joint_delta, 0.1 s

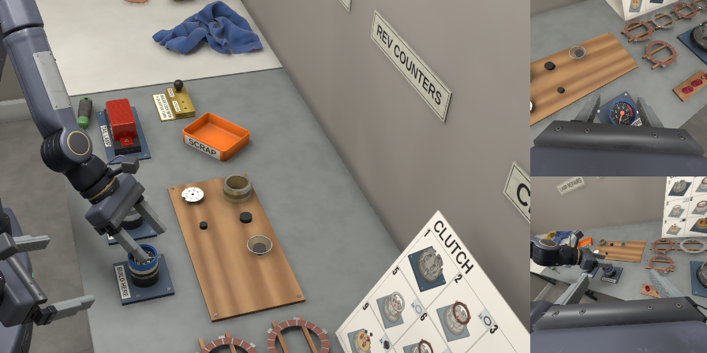R joints 11 -44 -10 142 37 52 112, 274 -190 249, 68 56 -48, 51 -83 -24, 110. L joints -8 23 27 134 73 -26 96, 403 15 91, 57 -32 -76, -49 -87 0, 66. Torso joints 490. Camera 400 -949 1044, 16 75 -64, 98 -18 4

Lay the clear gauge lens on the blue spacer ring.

L503520481447507481502497
